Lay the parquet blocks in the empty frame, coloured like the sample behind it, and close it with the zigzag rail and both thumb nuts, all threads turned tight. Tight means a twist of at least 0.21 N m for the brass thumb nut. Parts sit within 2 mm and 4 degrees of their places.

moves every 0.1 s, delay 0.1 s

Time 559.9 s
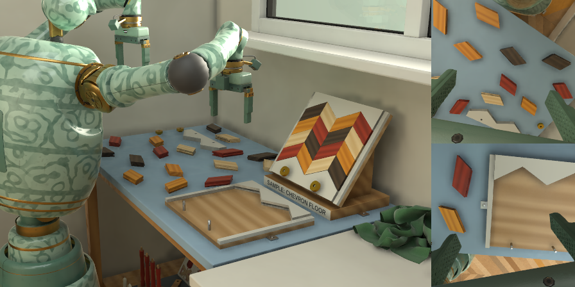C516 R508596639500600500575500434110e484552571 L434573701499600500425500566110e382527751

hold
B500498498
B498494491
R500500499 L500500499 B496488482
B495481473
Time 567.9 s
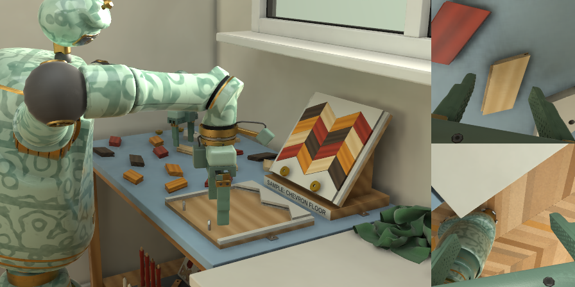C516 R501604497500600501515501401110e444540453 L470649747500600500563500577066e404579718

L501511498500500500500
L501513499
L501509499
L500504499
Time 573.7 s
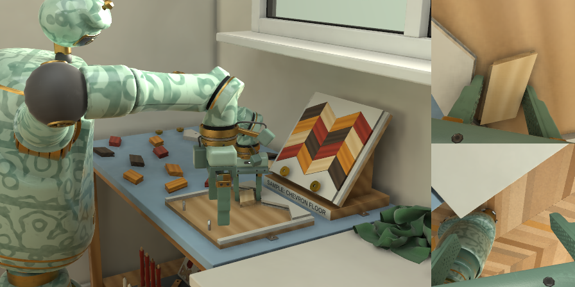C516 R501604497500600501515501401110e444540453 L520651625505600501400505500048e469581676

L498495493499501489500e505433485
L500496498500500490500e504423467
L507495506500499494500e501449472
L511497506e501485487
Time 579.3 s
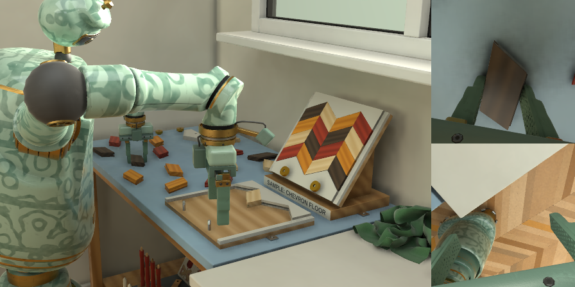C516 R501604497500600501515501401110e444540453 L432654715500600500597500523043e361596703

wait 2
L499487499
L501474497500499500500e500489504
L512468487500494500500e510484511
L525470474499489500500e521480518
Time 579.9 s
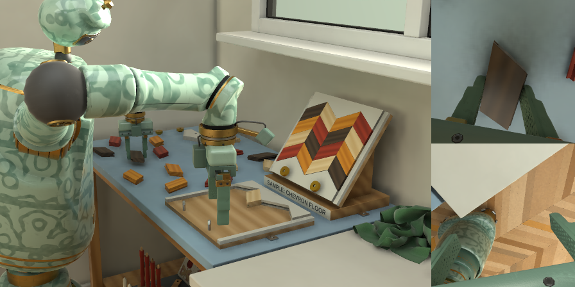C516 R501604497500600501515501401110e444540453 L432647714500600501597500525043e362591705

L533482466499488500500
L536493462500487500500
L537498462500486500500
L538500461499486499500
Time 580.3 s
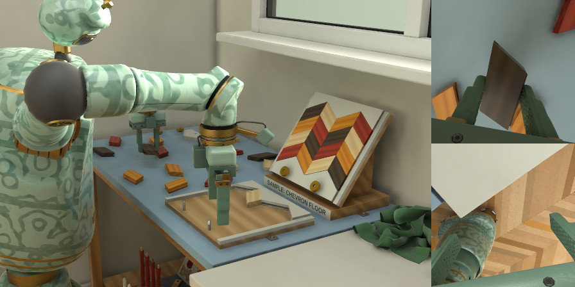C516 R501604497500600501515501401110e444539453 L445641701500600501591500540043e374583712

L538500461499487499500
L538499460499487499500
L538499460499487499500
L537499460499487499500
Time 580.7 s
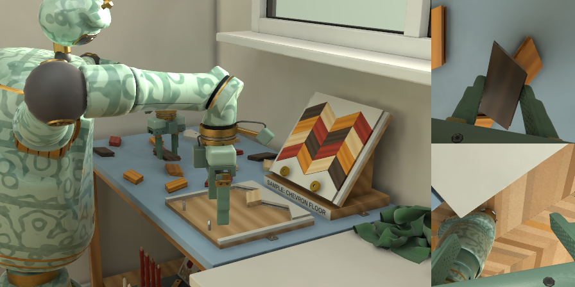C516 R501604497500600500515500401110e444539453 L461641684499600501581500558043e399572718

L538499460500487499500
L538499460500486500500
L537499461499486500500
L538499461499487499500
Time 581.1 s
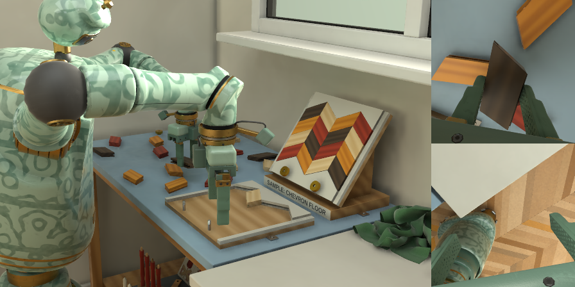C516 R501604497500600500515500401110e444539453 L478641667499600501567500574043e427563713

L538499461499487499500
L537500461499486499500
L537502461500486499500
L536506463500487499500
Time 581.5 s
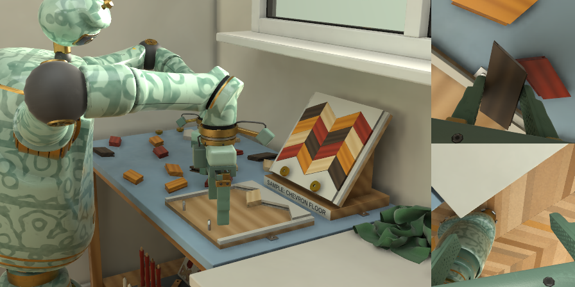C516 R501604497500600500515500401110e444539453 L494641650498600500551500586043e449560700

L531508469499488499500e530502467
L523509477499490499500e521502474
L513505488500494498500
L505501497
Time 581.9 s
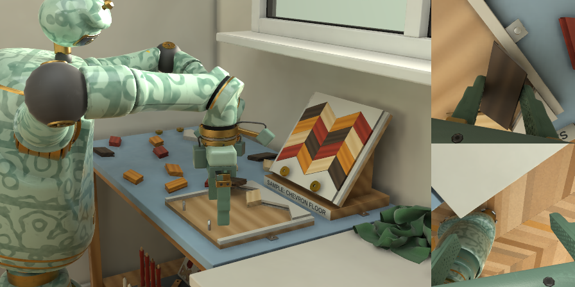C516 R501604497500600501515501401110e444540453 L507645637498600500535500594043e463561685

L501499501
L500499501500500500500
hold
L500501501
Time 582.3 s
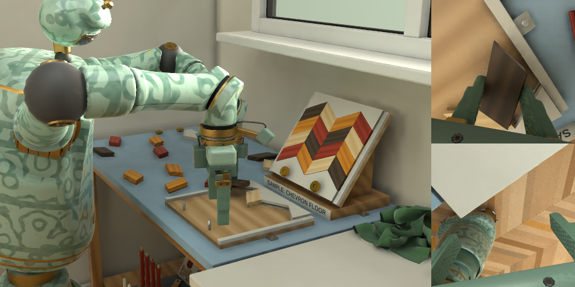C516 R501604497500600501515501401110e444540453 L509645636499600500533500595043e464561684

L500509501
L501517501
L500516501
L500510501
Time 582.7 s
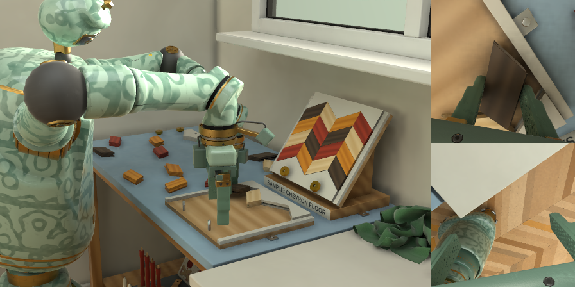C516 R501604497500600501515501401110e444540453 L509650636499600501533500594043e465563684

L502505502500505500500
L504501504500511500500
L505500504500513500500
L504500504500512500500
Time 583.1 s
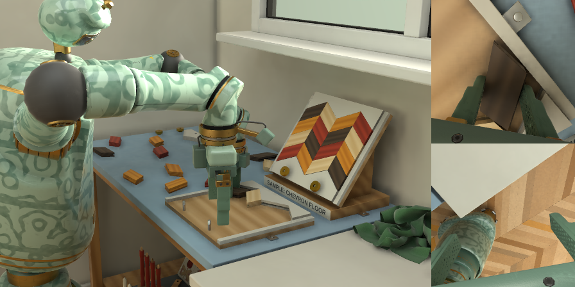C516 R501604497500600501515501401110e443540453 L510652637499600501543500590043e465566684

L502500503500507500500
L501500501500502500510
L500500500500500500505
hold
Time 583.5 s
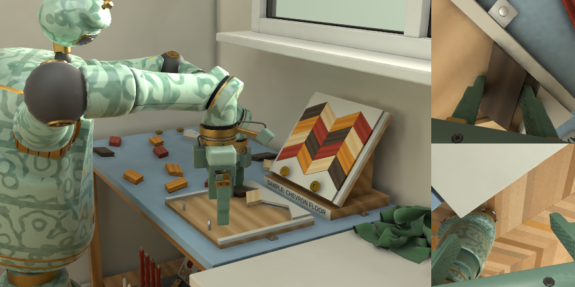C516 R501604497500600501515501401110e443540453 L511652638499600501551500586043e465567684

hold
hold
hold
L499499500501500499500
L498494502506500496500
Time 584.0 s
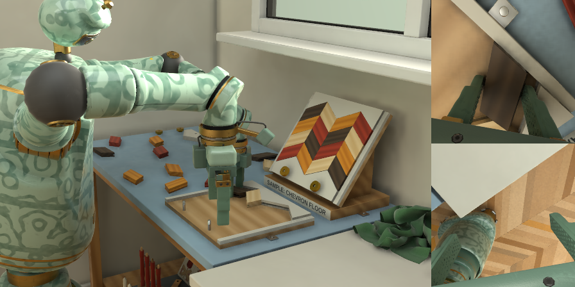C516 R501604497500600501515501401110e444540453 L511652638499600501550500586048e465567684

L496490503511500493500
L497490501514500491500
L500492501514500491500
L506495504508500495500
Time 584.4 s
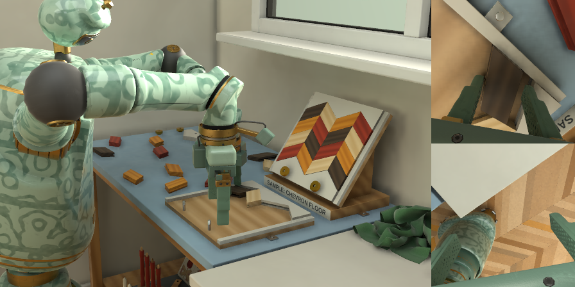C516 R501604497500600501515501401110e444540453 L510649639510598518550480584048e466562682

L511498507
L511500507
L509500505
L504500503
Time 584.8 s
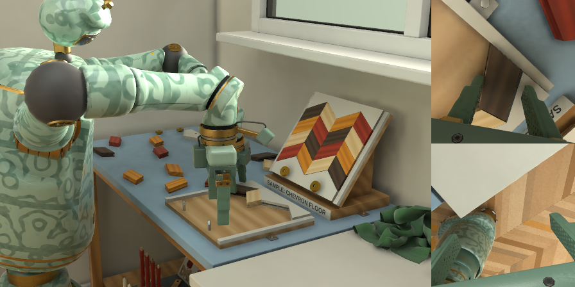C516 R501604497500600501515501401110e444540453 L515648641512597522549475584048e467561679

hold
L500500501501500500500
hold
hold
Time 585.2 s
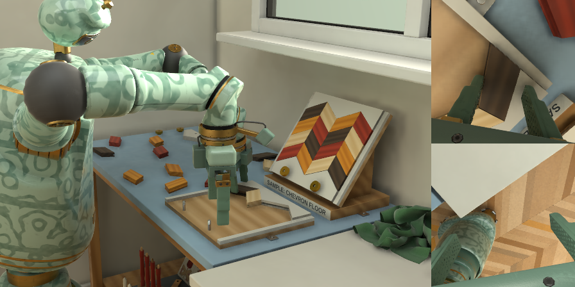C516 R501604497500600501515501401110e443540453 L515648642512597522549475583048e467561679

L497491496
L495482492
L495476494
L495475500500501500518
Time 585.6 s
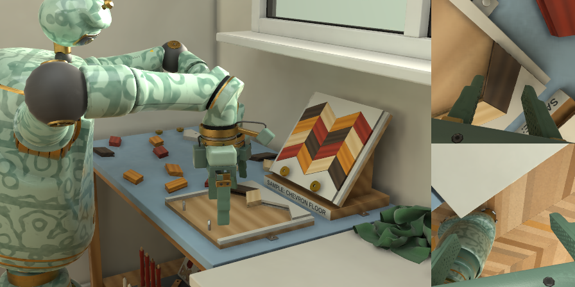C516 R501604497500600501515501401110e444540453 L514643640512597522549475583048e467559679

L485485516498506501500
L472498532497512502500
L465504540496515503500
L464505540496515503500
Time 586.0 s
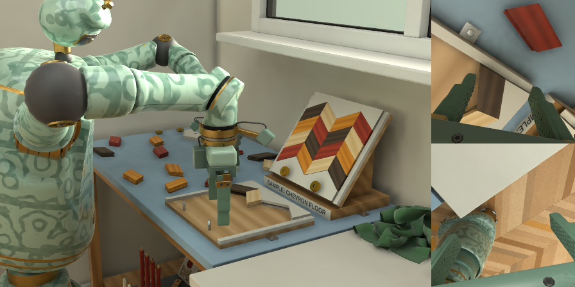C516 R501604497500600501515501401110e444540453 L505639649513598517560478577066e459555689

L464505538497514504500
L463505538497514504500e452510535
L464504540497515504500e449510530
L464503540498515505500
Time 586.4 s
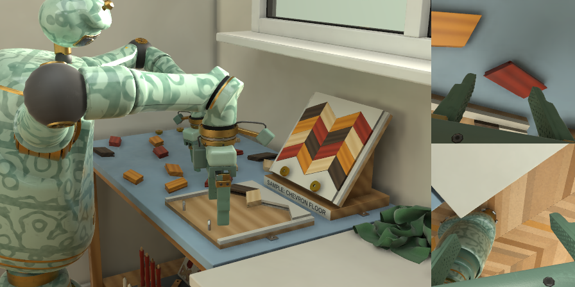C516 R501604497500600501515501401110e443540453 L489641665511599509576486563066e438560707

L463501540498514505500
L462502539498514505500
L463503540498515505500
L464505539499515505500
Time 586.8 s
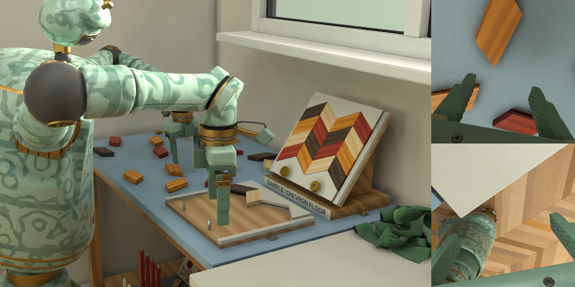C516 R501604497500600501515501401110e443540453 L473641682506600503589494544066e413567717

L470507533499513504500
L477508525499511504500
L487505514500507503500
L496501505
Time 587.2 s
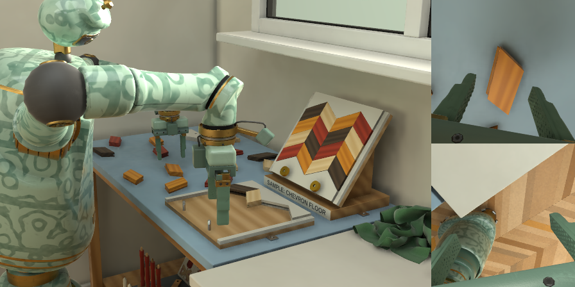C516 R501604497500600501515501401110e443540453 L461644695501600499596499527066e394574718

hold
hold
L505512493
L509523487500501500500
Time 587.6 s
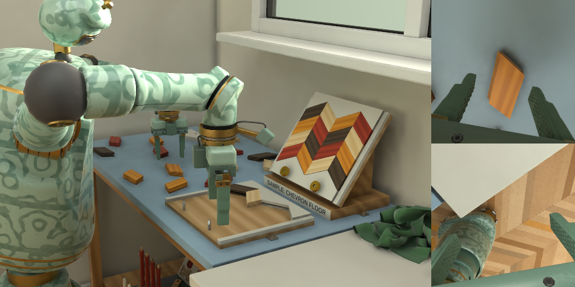C516 R501604497500600501515501401110e444540453 L461645695500600500596500526066e394574718

L508522490
L503516496
L500509499
L499504499
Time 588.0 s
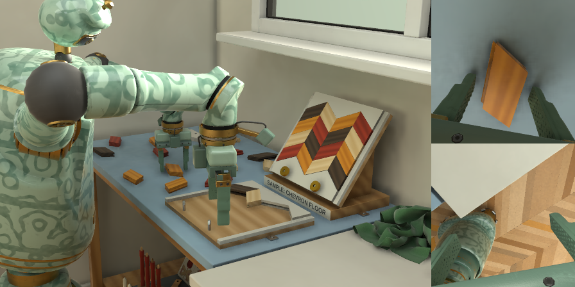C516 R501604497500600501515501401110e444540453 L464654692500600500597500525066e401573718

hold
L500500500
L500500500500500500464
hold
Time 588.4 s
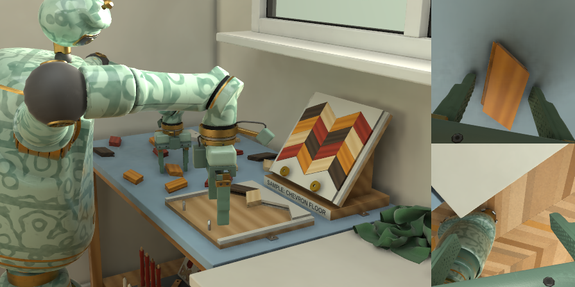C516 R501604497500600501515501401110e443540453 L464655691500600500597500525066e402573718

L500499500
hold
hold
hold
L499486500
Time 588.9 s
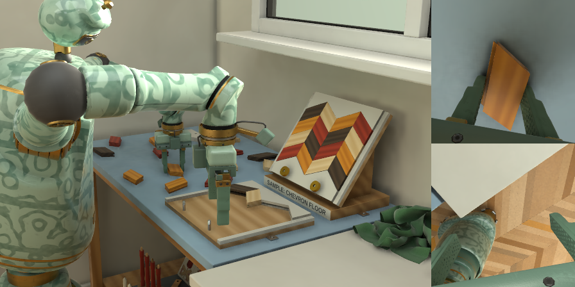C516 R501604497500600501515501401110e443540453 L464655691500600500597500525043e402573718

L501473497500502500500
L510469485500513500500
L521471471501525500500
L529482461501531500500
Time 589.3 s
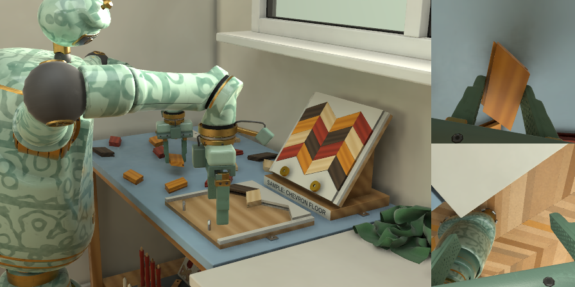C516 R501603497500600501515501401110e443540453 L467644687500600500599500512043e402572718

L532493457500531500500
L533498456499531500500e554493486
L532499456499531500500
L532500455499531500500
